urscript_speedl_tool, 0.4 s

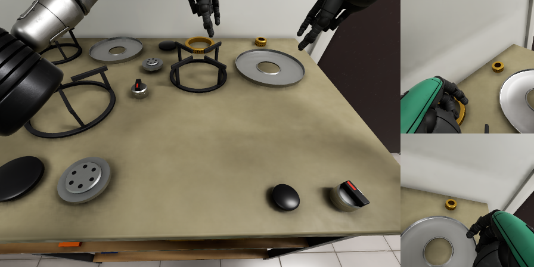R 247 179 446, -33 94 10, 28 0 96, 40, tips 15 9 125, 15 84 126, 6 44 74, -10 40 67, -21 39 60. L 38 180 515, 33 94 -9, -27 1 -96, 40, tips 15 -9 124, 15 -84 125, 6 -44 74, -10 -40 66, -21 -39 60. Base. Camera 281, 1 77 63, 100 -1 0

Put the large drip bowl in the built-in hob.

speedl(in_tool([0.000, 0.000, 0.000, 0.00, 0.00, 0.00]), a=5) # right
rq_move(149) # right
set_thumb([0.000, 0.000, 0.000]) # right
set_index([0.000, 0.000, 0.000]) # right
set_middle([0.000, 0.000, 0.000]) # right
set_ring([0.000, 0.000, 0.000]) # right
set_little([0.000, 0.000, 0.000]) # right
speedl(in_tool([0.000, -0.001, 0.001, 0.00, 0.00, 0.00]), a=5) # left
rq_move(148) # left
set_thumb([0.000, 0.000, 0.000]) # left
set_index([0.000, 0.000, 0.000]) # left
set_middle([0.000, 0.000, 0.000]) # left
set_ring([0.000, 0.000, 0.000]) # left
set_little([0.000, 0.000, 0.000]) # left
set_base([-0.009, -0.126, 0.004])
